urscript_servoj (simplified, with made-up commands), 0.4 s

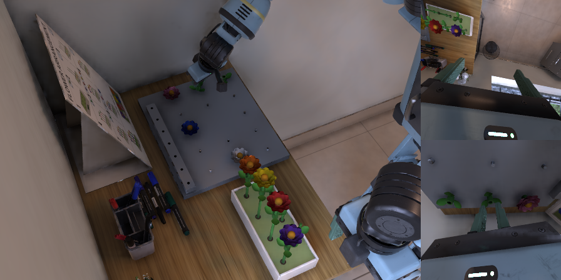R joints 75 67 -99 81 57 -60 105, 429 -582 66, 11 -38 -92, 96 28 0, 21. L joints 119 35 -90 83 -75 103 -130, 500 208 466, 0 0 -100, 0 100 0, 110. Torso joints 508. Base. Camera 812 362 1178, -24 -53 -81, -91 41 -1
right: servoj([1.3013, 1.1669, -1.7307, 1.4080, 1.0026, -1.0412, 1.8250])
right: rq_move(206)
left: servoj([2.0825, 0.6059, -1.5678, 1.4460, -1.3113, 1.7975, -2.2700])
left: rq_move(0)
set_torso([0.508])
set_base([0.000, 0.000, 0.0000])

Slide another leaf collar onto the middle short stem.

right: servoj([1.2653, 1.1331, -1.7314, 1.3457, 1.0018, -0.9971, 1.8203])
set_base([0.000, 0.000, 0.0004])
